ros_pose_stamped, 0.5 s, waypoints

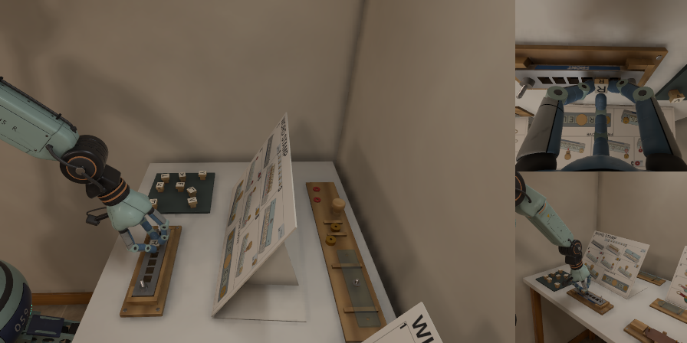R 407 -7 52, 37 -4 -93, 56 81 19, 15, tips 0 -18 147, 16 9 147, -9 5 144. Base. Camera 547 -558 618, 14 81 -58, 99 -17 1
pose: {position: {x: 0.4072, y: -0.0070, z: 0.0516}, orientation: {x: 0.309, y: 0.932, z: 0.042, w: 0.185}}
gripper: {position: 0.0152}
thumb: {thumb_x: 0.0000, thumb_y: -0.0178, thumb_z: 0.1467}
index: {index_x: 0.0156, index_y: 0.0095, index_z: 0.1469}
middle: {middle_x: -0.0094, middle_y: 0.0051, middle_z: 0.1438}
base: {forward: 0.0000, left: 0.0000, turn_left: 0.000}

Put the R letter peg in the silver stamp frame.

pose: {position: {x: 0.4073, y: -0.0070, z: 0.0514}, orientation: {x: 0.309, y: 0.932, z: 0.042, w: 0.185}}
gripper: {position: 0.0178}
thumb: {thumb_x: 0.0000, thumb_y: -0.0204, thumb_z: 0.1467}
index: {index_x: 0.0178, index_y: 0.0103, index_z: 0.1469}
middle: {middle_x: -0.0114, middle_y: 0.0066, middle_z: 0.1438}
